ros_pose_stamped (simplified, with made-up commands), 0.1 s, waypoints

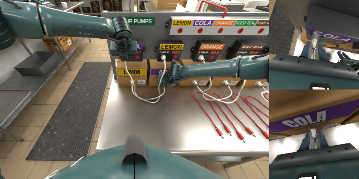R 621 -186 52, 57 -1 -82, -1 -100 0, 30. L 621 45 225, 57 0 -82, -1 -100 0, 28. Base. Head 0 46. Camera 110 0 519, 70 0 -72, 0 -100 0
right_pose: {position: {x: 0.6206, y: -0.1855, z: 0.0524}, orientation: {x: 0.954, y: -0.006, z: 0.301, w: 0.002}}
right_gripper: {position: 0.0296}
left_pose: {position: {x: 0.6211, y: 0.0450, z: 0.2254}, orientation: {x: -0.954, y: 0.008, z: -0.300, w: 0.000}}
left_gripper: {position: 0.0278}
base: {forward: 0.0000, left: 0.0000, turn_left: 0.000}
head: {pan: -0.001, tilt: 0.799}

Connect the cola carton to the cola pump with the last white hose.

right_pose: {position: {x: 0.6202, y: -0.1852, z: 0.0526}, orientation: {x: 0.953, y: -0.007, z: 0.303, w: 0.002}}
right_gripper: {position: 0.0302}
left_pose: {position: {x: 0.6215, y: 0.0450, z: 0.2258}, orientation: {x: -0.954, y: 0.010, z: -0.301, w: -0.001}}
left_gripper: {position: 0.0302}
base: {forward: 0.0000, left: 0.0003, turn_left: 0.000}
head: {pan: -0.019, tilt: 0.787}
